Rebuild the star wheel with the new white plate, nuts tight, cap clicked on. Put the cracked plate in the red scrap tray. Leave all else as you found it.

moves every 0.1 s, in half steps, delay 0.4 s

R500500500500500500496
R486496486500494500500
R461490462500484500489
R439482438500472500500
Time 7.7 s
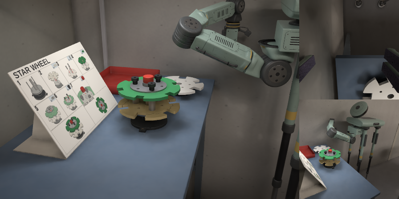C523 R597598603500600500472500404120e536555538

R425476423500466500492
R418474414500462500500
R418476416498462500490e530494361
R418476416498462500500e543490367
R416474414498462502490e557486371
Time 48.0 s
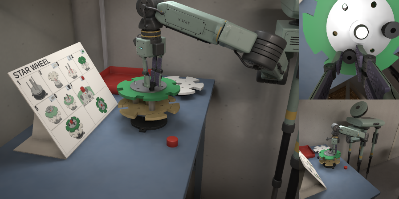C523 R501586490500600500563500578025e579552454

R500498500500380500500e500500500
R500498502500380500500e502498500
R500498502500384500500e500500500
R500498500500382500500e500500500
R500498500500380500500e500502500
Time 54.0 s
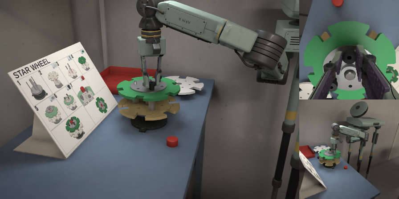C523 R501586490500600500405500469025e579552454

hold
hold
hold
hold
hold
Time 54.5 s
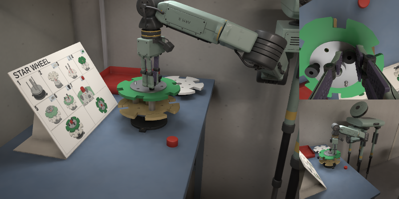C523 R501586490500600500434500425025e579552454

R500496500
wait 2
R500496500500550500510
R500496500500600500508
R500498500500618500500e490518496
R500502500500620500500e494512497
R500502500500618500500e500504498
R500500500500618500500e500500500
R500500500500620500500e502498500
R500500500500618500500e502498500
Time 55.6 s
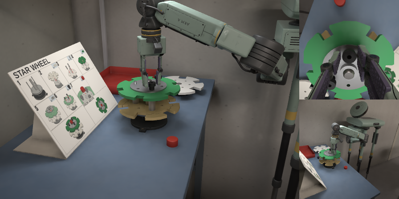C523 R501585490500600500400500497033e577556454

R500500500500620500500
R500500500500620500500e500500500
R500502500500620500500e502496500
R500500500500620500500e504492501
R500500500500620500500
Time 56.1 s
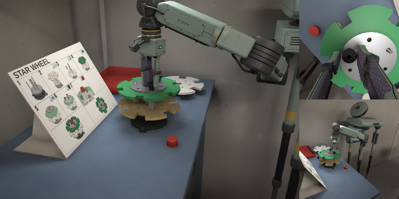C523 R501585490500600500453500588033e577557453

R500500500500618500500e502498500
R500500500500620500500
R500498500500618500500e502494502
R500500500500618500500e502498500
R500500498500622500500e502496500
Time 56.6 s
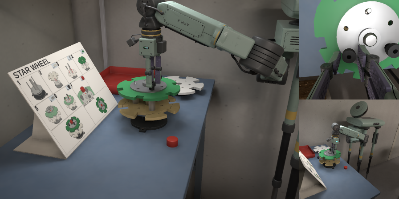C523 R501585490500600500560500580033e577556453

R500500500500620500500e500500500
R500500500500618500500e502496500
R500500500500620500500e500500500
R500500500500620500486e496504499
R500500500500618500500e500500500
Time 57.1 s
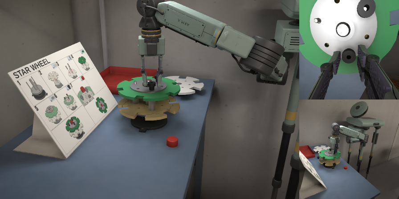C523 R501585490500600500600500492033e577556454

R500500500500600500500
R500500500500518500500
R500500500500430500500
R500500500500388500500
R500500498500380500500e509478506
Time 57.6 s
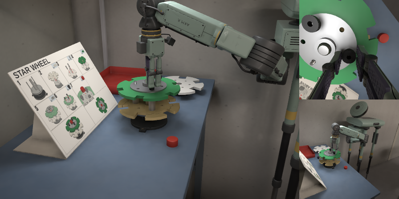C523 R501585490500600500537500407026e577556453

R500500498500382500500e504490503
R500500498500380500500e500500500
R502500500500378500500e500500500
R502500500500380500500e500502500
R502500500500382500500e500500500
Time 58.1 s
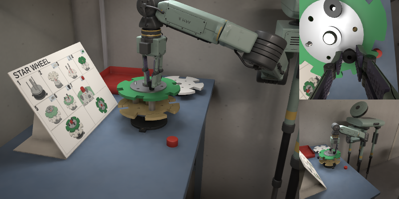C523 R501585490500600500593500464025e579552454

R502500500500378500500e498502500
R502500500500380500500e500500500
R502500500500380500500e502496500
R502500500500380500500e502498500
R502500500500380500500e502498500
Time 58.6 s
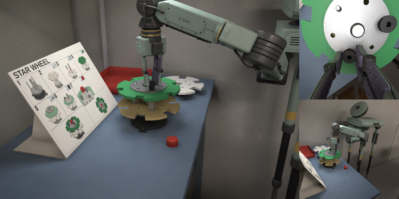C523 R501585490500600500573500569025e579552454

R500500500500382500500e500500500
R500500500500380500500e498504498
R500500500500384500500e500502498
R500500502500382500500e504496501
R500500500500378500500e502500500
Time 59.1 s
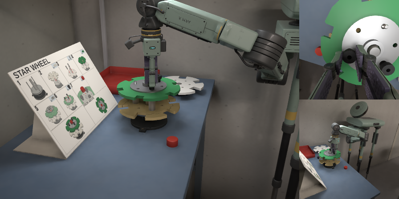C523 R501585490500600500468500595025e579552455

R500500500500380500500e496506499
R500500500500382500500e498502500
R500500500500380502500e502496500
R500500500500380500500e500498500
R500500500500398500510e498502500
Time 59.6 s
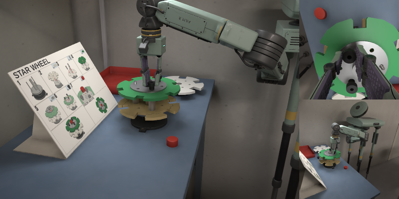C523 R501585490500600500401500514025e579552454

R500500500500480500508
R500500500500566500500
R498498500500610500500
R500500500500618500500e494510499
R500500500500618500500
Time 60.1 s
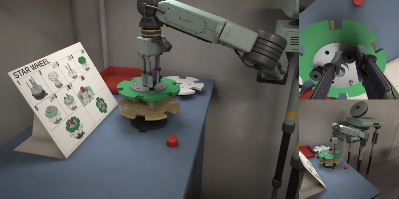C523 R501585490500600500426500433029e579552454

R500500500500618500500e504494501
R500500500500620500500
R500500500498618500500e504494501
R500500500500618500500
R500500500500616500500e500500500
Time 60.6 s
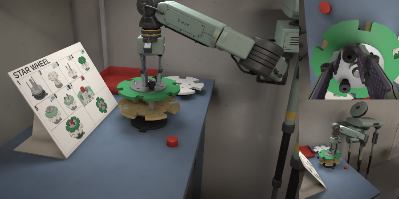C523 R501585490500600501404500528033e577556453

R500500500500616500500e502498500
R500500500500616500500e504494501
R500500500500618500500e502498500
R500500500500616500500e500504498
R500500500500618500500e500500500
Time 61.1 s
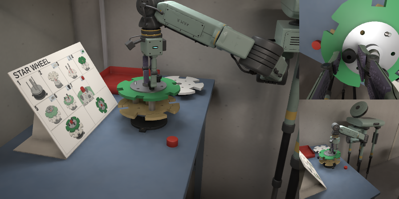C523 R501585490500600500493500600033e577556454

R500500500500618500500
R500500500500618500500e502498500
R500500500500618500500
R500500500500616500500e504492501
R500502500500618498500
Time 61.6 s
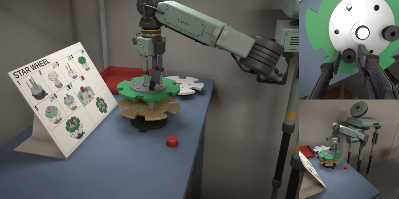C523 R501585490500600500586500552033e577557453

R500500500500616500500e500496502
R500500500500616500500e502498500
R500498500500616500500e502498500
R500500500500618500486e500500500
R500500500500618500500
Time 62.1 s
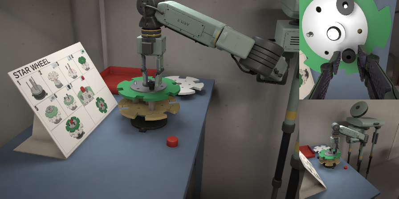C523 R501585490500600500584500446033e577556454

R500500500500610500500
R500500500500570500500
hold
hold
hold
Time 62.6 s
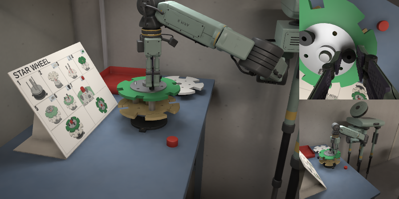C523 R501585490500600501492501400026e576559453

R500502500498500500500
hold
hold
R500500500500452500500
R500500500500402500500e515470504
R500500498500386500500
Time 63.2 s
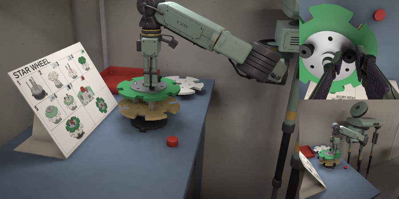C523 R501585490500600500482500402025e575559453

R500500498500382500500
R500500498500384500500e509478506
R500500498500384500500e502492502
R500500498500382500500e500498500
R500500498500382500500e500500500
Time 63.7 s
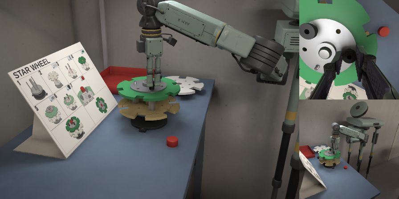C523 R501585490500600500539500408025e578555454

R500500498500384500500e500500500
R502500498500382500500e500500500
R502500498500380500500e502500498
R502500500500382500500e500502498
R502500500500384500500e500502498
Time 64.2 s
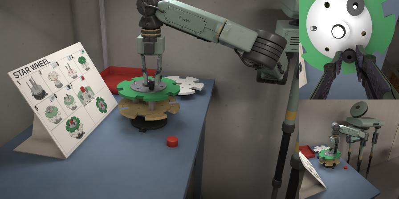C523 R501585490500600500600500503025e579552455

R502500500500382500500e500502500
R502500500500384500500e500502500
R502500500500382500500e502502498
R502500500500382500500e500502498
R502500500500384500500e500500500
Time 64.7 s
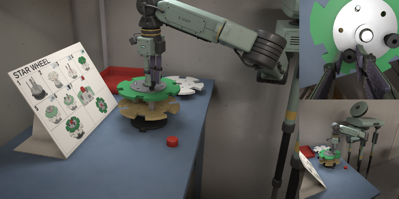C523 R501585490500600500541500591025e579552455

R502500500500382500500e500500500
R500500500500386500500e500500500
R500500502500384500500e498502500
R500500502500382500500e500502500
R500500502500382500500e500502500
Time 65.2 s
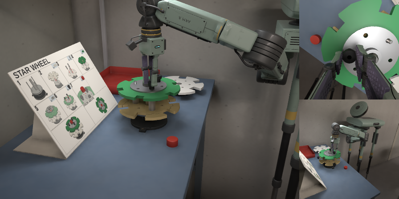C523 R501585490500600500446500584025e579552454

R500500500500380500500e500500500
R500500500500384500500e502498500
R500500500500400500510e498506498
R500500500500482500508
R500500500500570500500e492514497
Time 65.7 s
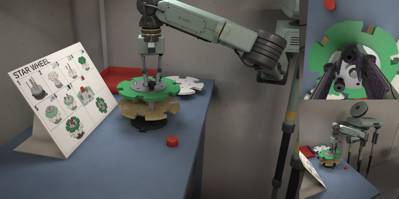C523 R501585490500600500402500479025e579552454

R500500500500608500500e498508498
R500502500500618500500
R500500500500616500500e494508499
R498500500500618500500e498504500
R500500500500618500500e504494501
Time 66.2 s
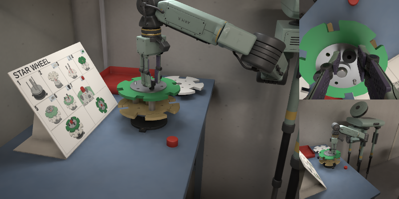C523 R501584490500600500407500464033e578554454

R500500500500616500500
R500500500500618502500e498502500
R500500500500616500500e504496501
R500500500500616500500e504494501
R500500500500618500500e502498500
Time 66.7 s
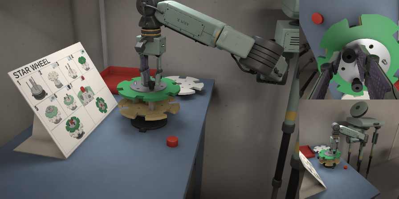C523 R501585490500600500426500567033e577556454

R500500500500616500500
R500500500500618500500e500498500
R500500500500618500500
R500500498500618500500e504496501
R500500500500620500500
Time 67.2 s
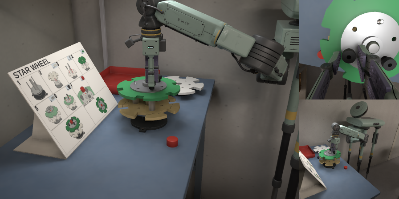C523 R501585490500600500516500599033e577555454

R500500500500620500500e504492501
R500500500500620500500
R500500500500618500500e502498500
R500502500500618500500e502498500
R500500500500618500500e504494501
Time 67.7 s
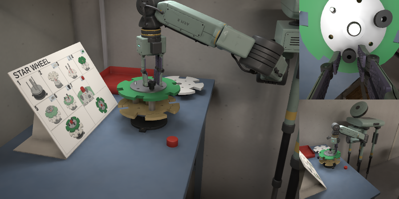C523 R501585490500600500598500519033e577556454

R500498500500618500500e502498500
R500500500500618500486
R500500500500618500500e496506499
R500500500500602500500e502496500
R500498500498520500500
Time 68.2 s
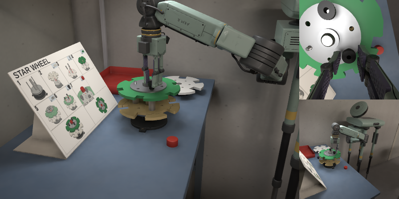C523 R501585490500600500569500427033e577555454

R502498500500430500500
R502498500500390500500
R502498500500382500500e507482505
R502498500500382500500e502494502
R502498500500384500500e500500500
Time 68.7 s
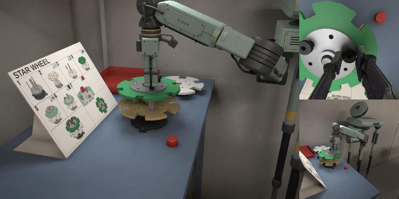C523 R501585490500600500504500400026e578554454

R502498500500380500500e500498500
R502498500500384500500e498500500
R502498500500380500500e502498500
R500498500500382500500e500500502
R500498500500382500500e500500500
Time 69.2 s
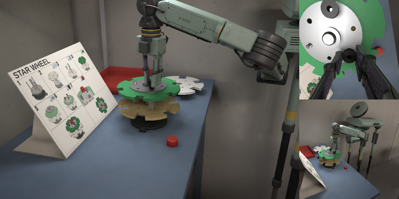C523 R501585490500600500591500458025e579552454

R500498500500384500500e498502500
R500498500500384500500e500500500
R500498500500384500500e500502500
R500498500500382502500e500500500
R500498500500382502500e504496501
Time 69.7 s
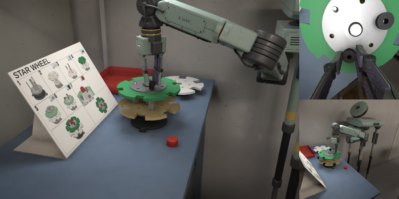C523 R501585490500600500577500563025e579552454

R500498500500380500500e502498500
R500498500500380500500e500498500
R500498500500382500500e500500500
R500498500500382500500e502498500
R500498500500382502500e500500500
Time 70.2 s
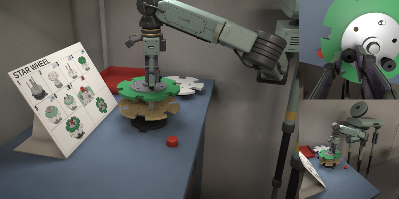C523 R501585490500600500479500598025e579552455

R500498500500384502500e500500500
R500498500500382500500e500500500
R500498500500384500500e498498502
R500496500500382500500e498500502
R500496500500388500500e500498502
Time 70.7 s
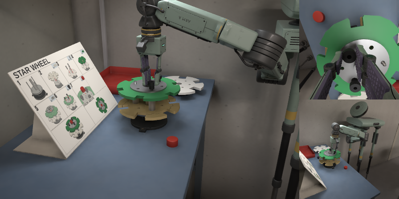C523 R501584490500600500403500523025e579552454

R500498500500432500500
hold
hold
R500500500500500500500
hold
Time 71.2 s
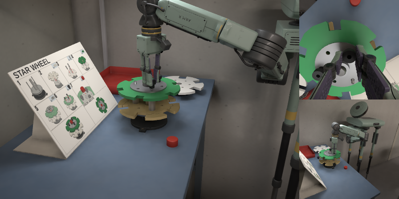C523 R501583490500600500431500428025e579551455

R500496498500502500500
R505482497500512500500
R514466490500524500500e499508496
R538468476500546500500e521512483
R563480459500568498500e551508472
R579494450500582498500e578504466
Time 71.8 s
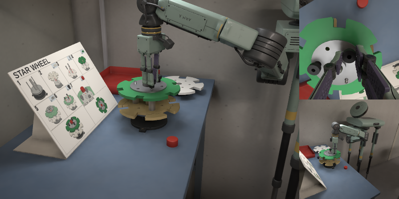C523 R501582490500600500431500428025e579551455

R583510448500588498500e592504466
R579538450500590498500e596512467
R565564458500590498500e584526471
R550588467500594498500e571534475
R534598479500594500500e558532481
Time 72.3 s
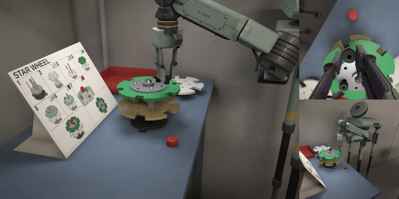C523 R518578479499600500401499483025e595553447

R523606485500594500500e541540482
R515606492500592500500e527542486
R509604495500590500500e516542488
R504588499500578500500e508548487
R502562498500548500500e504540490
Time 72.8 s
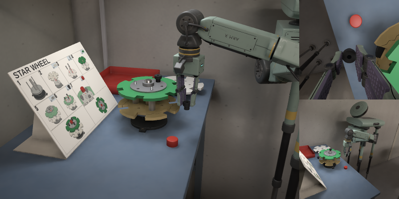C523 R530601471500600500423500564025e613562441

R500536500
R500516500
R500506500500500502510
hold
hold
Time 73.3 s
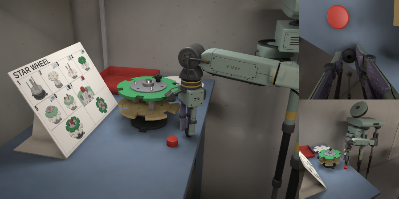C523 R532622471500600500469500595025e615572438

hold
hold
hold
R500474500500518498500
R500446500500542498500
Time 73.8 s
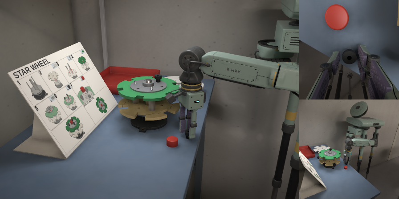C523 R532623471500600500469500595035e616572438

R497430504500572500500e496456510
R495426507500598500500e492456511
R492426511500608500500e488454514
R490424515500614500500e478464513
R487426520500614500500e470472511
R483432528500610500500e466472513
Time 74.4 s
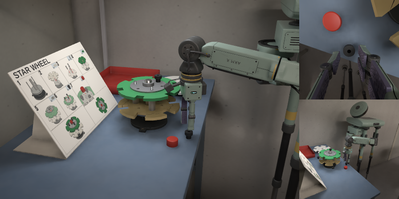C523 R531613471500600500500500600035e615567439

R478436535500612500500e453482513
R475442541500612500500e453474517
R470450548500612500500e444476520
R467454554498612500500e436486520
R464464559500614500500e435484526
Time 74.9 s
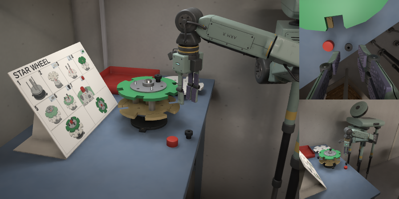C523 R528591477500600500591500541035e606557443

R462472561500610500500e435490526
R462476563500610500500e429498527
R460484563500612500500e436494531
R460494564500612500500e434502532
R462506563500610500500e437514529
